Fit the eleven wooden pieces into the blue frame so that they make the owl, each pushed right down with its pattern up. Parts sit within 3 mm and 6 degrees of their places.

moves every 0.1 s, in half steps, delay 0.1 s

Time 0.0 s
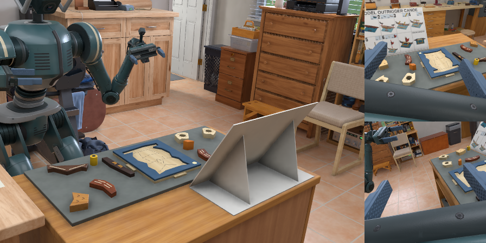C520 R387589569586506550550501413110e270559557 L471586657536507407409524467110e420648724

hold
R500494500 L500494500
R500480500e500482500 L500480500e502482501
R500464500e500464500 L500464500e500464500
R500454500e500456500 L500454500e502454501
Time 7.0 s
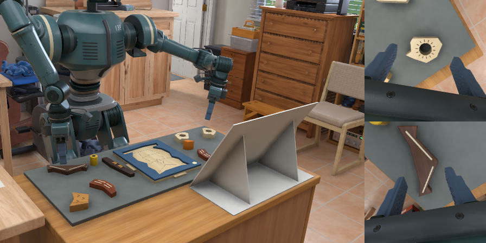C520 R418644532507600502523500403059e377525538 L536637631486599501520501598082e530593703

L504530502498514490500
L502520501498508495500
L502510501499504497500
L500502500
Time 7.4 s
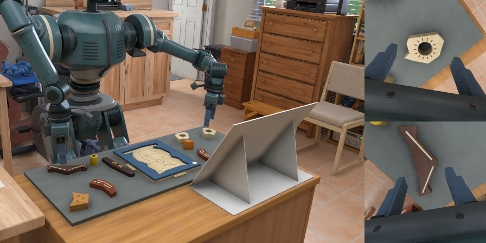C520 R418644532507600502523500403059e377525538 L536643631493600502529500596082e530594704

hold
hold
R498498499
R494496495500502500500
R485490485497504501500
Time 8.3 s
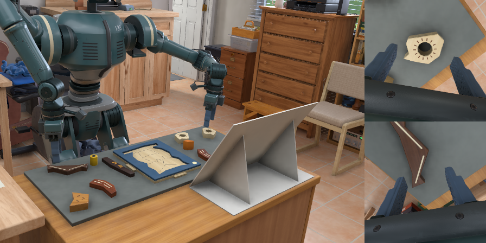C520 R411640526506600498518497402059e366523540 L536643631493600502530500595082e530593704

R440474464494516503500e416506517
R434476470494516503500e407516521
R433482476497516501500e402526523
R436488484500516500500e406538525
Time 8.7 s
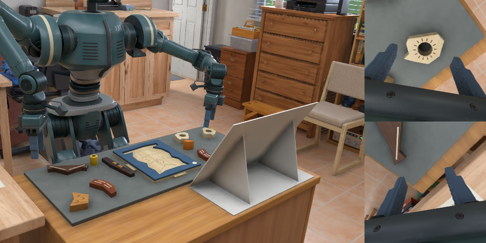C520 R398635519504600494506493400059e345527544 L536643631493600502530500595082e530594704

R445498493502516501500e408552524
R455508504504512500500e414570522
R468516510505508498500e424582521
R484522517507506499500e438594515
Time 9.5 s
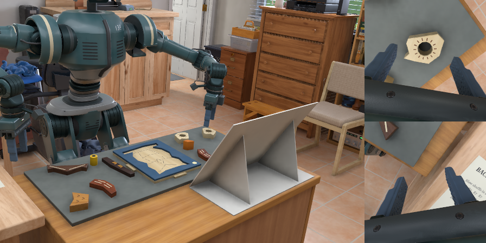C520 R388641523507600502496502400059e320563550 L536643631493600502530500595082e530594704

R558516524504486497500e521600486
R562508519501486498500e532588483
R564504520500484500500e541574479
R564496516498482499500e549560476
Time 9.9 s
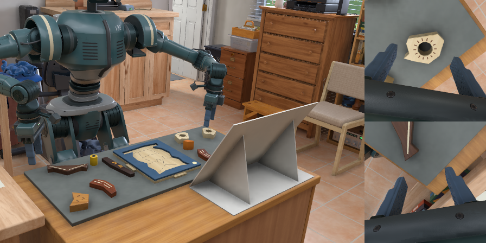C520 R401644528508600505507505400059e326582546 L536643631493600502530500595082e530594704

R559494513496484500500e547550480
R553492512496486500500e546540481
R545490510496488500500e540530485
R535490507496490500500e532520487
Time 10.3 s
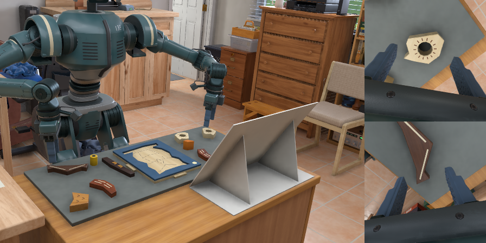C520 R413642531507600503519502402059e336592542 L536643631493600502530500595082e530594704

R524492506497492501500
R514496503
hold
hold
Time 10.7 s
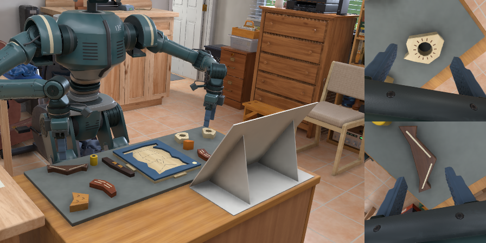C520 R418641532506600502523500403059e340594541 L536643631493600502530500595082e530594704

hold
R507510499498500499500
R513524500498502499500
R513538500
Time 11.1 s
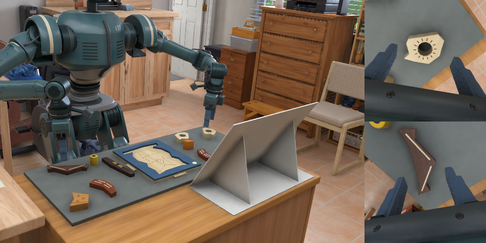C520 R419643532507600501522500403059e341595541 L536643631493600502530500595082e530594704

R507546499
R502546501
R500538500
R502524501
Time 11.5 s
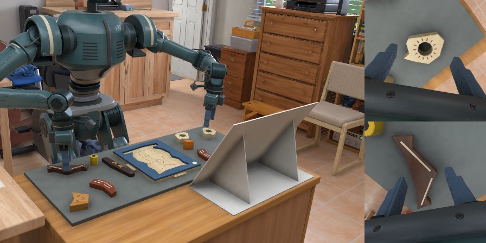C520 R420652532507600501522500402059e342599542 L536643631493600502530500595082e530594704

R500512500
R500504500
hold
R500500500501500498460
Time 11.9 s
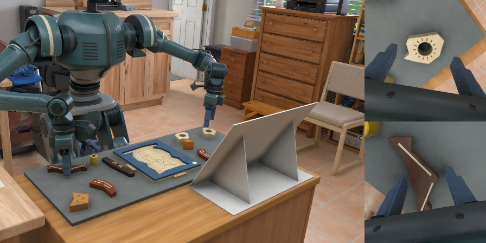C520 R420654532507600501522500402059e342599542 L536643631493600502530500595082e530594704

R500500500501500498460
R500500500500500500460
R500500500500500500460
R500500500500500500460
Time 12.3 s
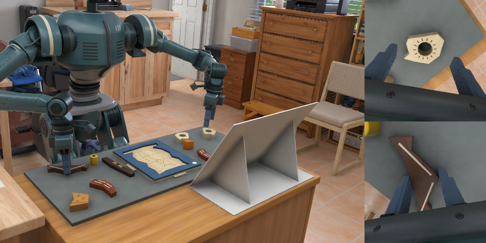C520 R420654532507600502522500402040e341599542 L536643631493600502530500595082e530594704

hold
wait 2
R500478500
R504458500500504500500
R517454502500516500500
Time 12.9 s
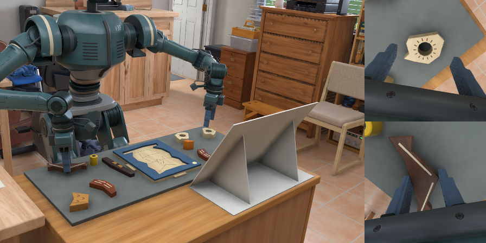C520 R420650532508600501521500402040e342598542 L536643631493600502530500595082e530594704

R533462506500528500500
R543474504498536499500
R543486504498538499500
R543494504500538500500
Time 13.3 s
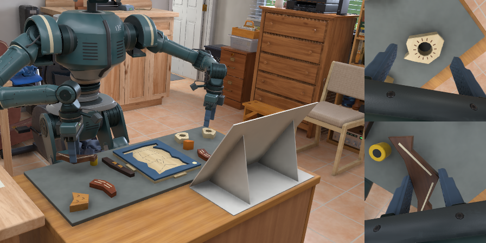C520 R428644533508600499497500400040e350601540 L536643631493600502530500595082e530594704

R545496505500538500500
R545498505500538500500
R542498506498538499500
R542500506498540499500
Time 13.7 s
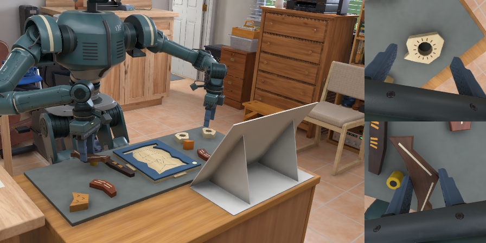C520 R438643535507600497468500405040e361606539 L536643631493600502530500595082e530594704

R542500506498538499500e543500491
R542498506500538500500e541490487
R542498506501538498500e541486487
R540500505501538498500e541496495
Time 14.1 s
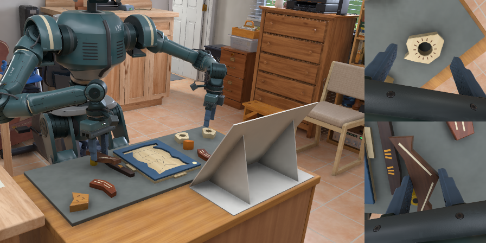C520 R447643536506600496442500418040e370605537 L536643631493600502530500595082e530594704

R540500505498540499500e545504501
R542498506498540499500e544496498
R542498506501538498500e545492496
R542500506501538498500e544494498
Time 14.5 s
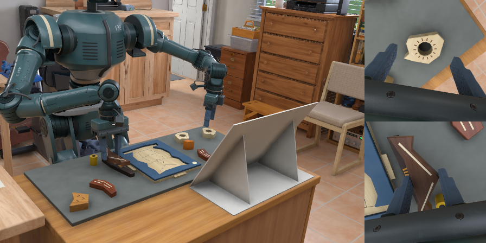C520 R456643537505600494421500439040e380605537 L536643631493600502530500595082e530594704

R541502508500538500500e544488498
R541500508498538499500e545490501
R539498507498538499500
R539500507500538500500
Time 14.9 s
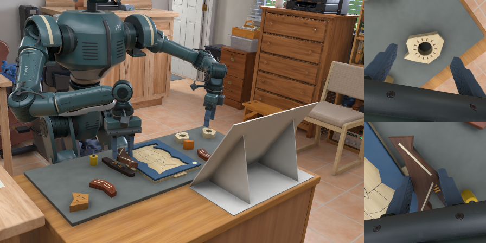C520 R465643539503600493407500464040e390604538 L536643631493600502530500595082e530594704

R541500508501538498500e543488504
R541500508499540497500e543484504
R541498508498540499500
R540500510500538500500
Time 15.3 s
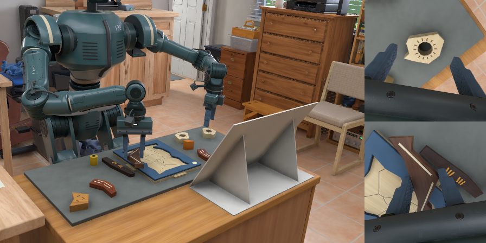C520 R474643541501600492400500493040e399602540 L536643631493600502530500595082e530593704

R541500508500538500500
R541500508499538497500
R540500510499538497500e544490514
R540502510498538499500e542480511
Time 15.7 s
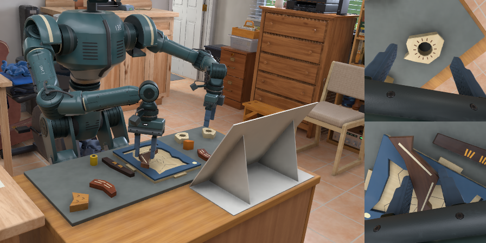C520 R483643543499600493402501522040e409601543 L536643631493600502530500595082e530594704

R543500509500538500500
R542500511501538498500
R540502510499538497500
R540502510498538499500
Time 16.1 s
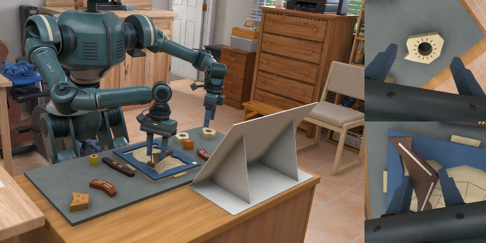C520 R492643546497600493413501549040e418599548 L536643631493600502530500595082e530594704

R542502511500538500500
R537504511500536500500
R532506508498532499500
R524510506499524497500
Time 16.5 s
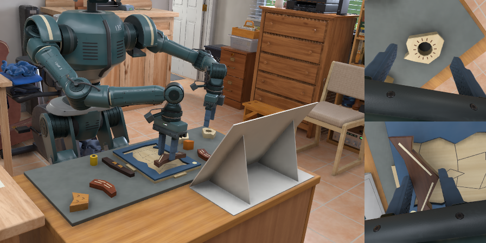C520 R500644548495600494429500571040e427596555 L536643631493600502530500595082e530594704

R518512505501514498500
R508510502500506500500
hold
hold
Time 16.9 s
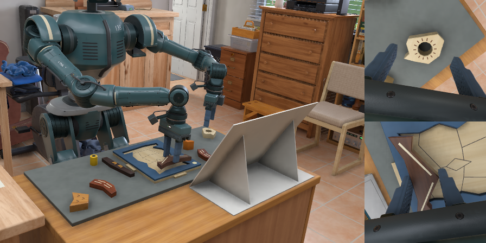C520 R502646549495600495434501575040e429596557 L536643631493600502530500595082e530594704

hold
R496510503503502499500
R495520506
R495520504502502501500
R499514502
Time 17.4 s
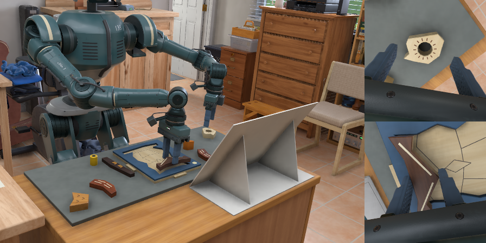C520 R501649549495600496435500576040e428597557 L536643631493600502530500595082e530594704

R502514501
R500516500
R500516500
R500518500
